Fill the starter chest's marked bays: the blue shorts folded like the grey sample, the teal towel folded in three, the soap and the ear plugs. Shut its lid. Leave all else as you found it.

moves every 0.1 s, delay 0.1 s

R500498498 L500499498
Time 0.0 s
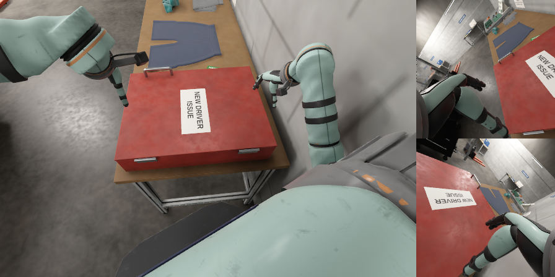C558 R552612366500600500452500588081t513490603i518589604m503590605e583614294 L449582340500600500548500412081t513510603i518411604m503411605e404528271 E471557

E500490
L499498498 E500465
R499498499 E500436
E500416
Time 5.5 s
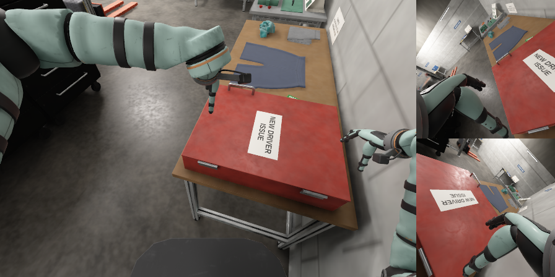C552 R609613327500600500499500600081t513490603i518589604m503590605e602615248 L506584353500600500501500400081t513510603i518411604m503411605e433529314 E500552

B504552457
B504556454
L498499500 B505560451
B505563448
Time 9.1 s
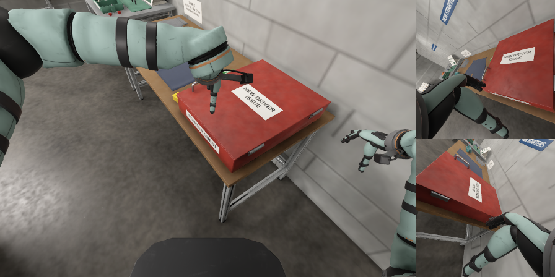C552 R610614327500600500499500600081t513490603i518589604m503590605e603615248 L507584353500600500501500400081t513510603i518411604m503411605e434529314 E500552

B505509491
B508515485
B511522479
B514528473
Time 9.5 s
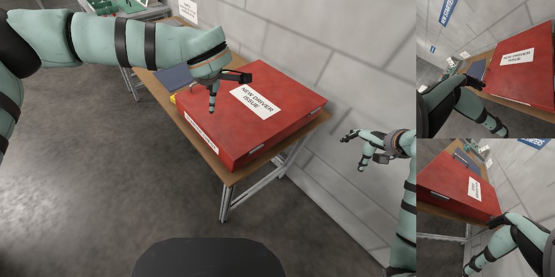C552 R608614327499600500499500600081t513490603i518589604m503590605e601615249 L506584353499600500501500400081t513510603i518411604m503411605e432529314 E500552

B517533468
B520537463
B523542458
B525546454
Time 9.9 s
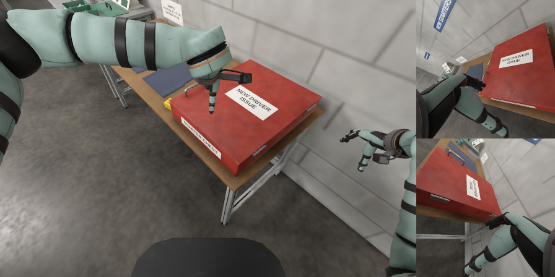C552 R609613327500600500499500600081t513490603i518589604m503590605e602615249 L507584353500600500501500400081t513510603i518411604m503411605e433529314 E500552

B527550450
B530554446
B531557443
B532559442
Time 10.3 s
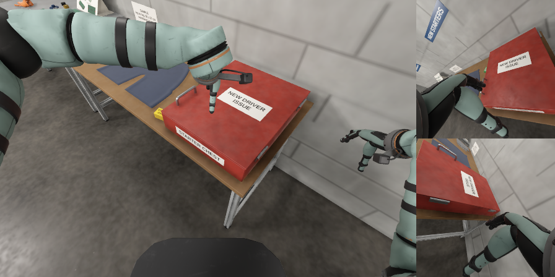C552 R609613327500600500499500600081t513490603i518589604m503590605e602615249 L507584353500600500501500400081t513510603i518411604m503411605e433529314 E500552

B534560440
B535561438
B535562438
B535562438
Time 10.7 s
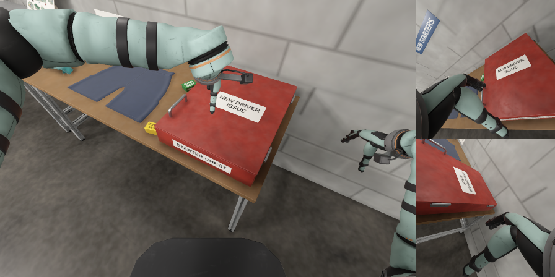C552 R610613327500600500499500600081t513490603i518589604m503590605e603615249 L507584353500600500501500400081t513510603i518411604m503411605e434529314 E500552

B534561439
B534560440
B533559442
B531556444
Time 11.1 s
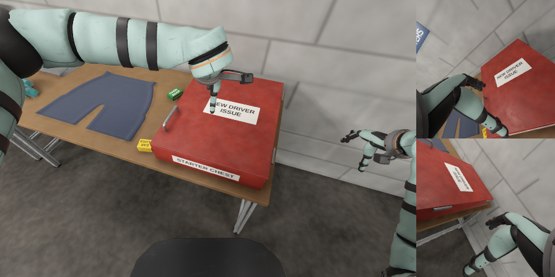C552 R610613327500600500499500600081t513490603i518589604m503590605e603615248 L507584353500600500501500400081t513510603i518411604m503411605e435529314 E500552

B529553447
B527550450
B525546454
B523541459
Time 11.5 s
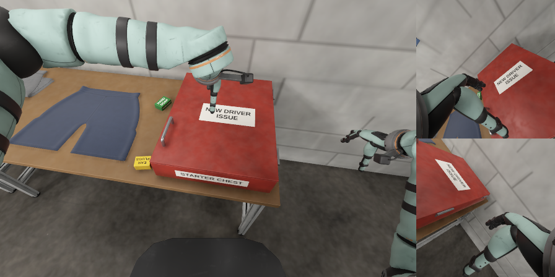C552 R610613327500600500499500600081t513490603i518589604m503590605e604615248 L507584353500600500501500400081t513510603i518411604m503411605e435529313 E500552

B520537464
B517532469
B514526474
B510521479
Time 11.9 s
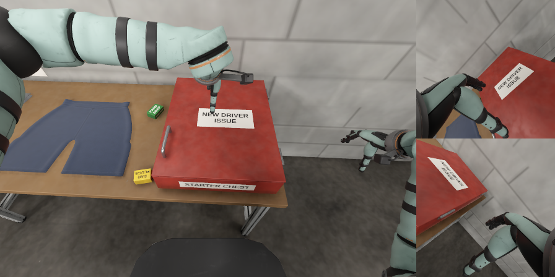C552 R610613326500600500499500600081t513490603i518589604m503590605e604615247 L507584352500600500501500400081t513510603i518411604m503411605e435529313 E500552

B507515485
B504508492
hold
hold
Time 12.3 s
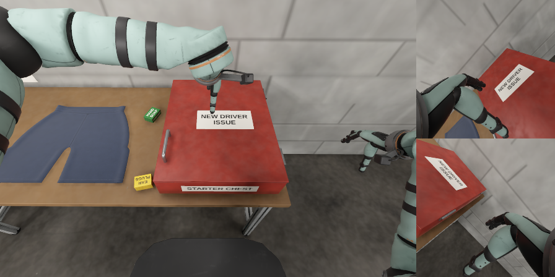C552 R610613326500600500499500600081t513490603i518589604m503590605e604615247 L507584352500600500501500400081t513510603i518411604m503411605e435529313 E500552

hold
hold
hold
hold
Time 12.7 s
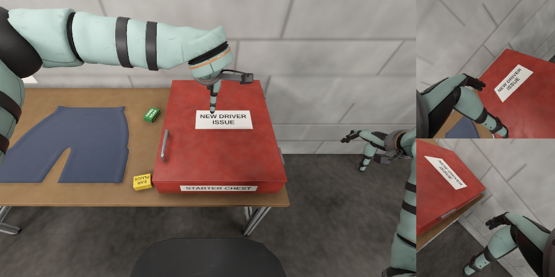C552 R609614327499600500499500600081t513490603i518589604m503590605e602615248 L507584353500600500501500400081t513510603i518411604m503411605e433529314 E500552

hold
hold
hold
R491498500501498499500t500504501i500497501m500496500 L493499498
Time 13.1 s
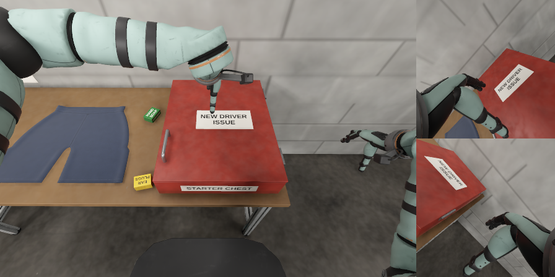C552 R610613326500600500499500600081t513490603i518589604m503590605e603615248 L507584353500600500501500400081t513510603i518411604m503411605e434529314 E500552

R480498502502495498500t500509501i500491501m500491500 L484500497
R469498504502493498500t500511501i500489501m500488500 L475500496
R461498505503491498500t500513500i500488500m500488500e486507506 L468501495
R457498506504490497500t500511500i500490500m500488500e482508507 L465502495
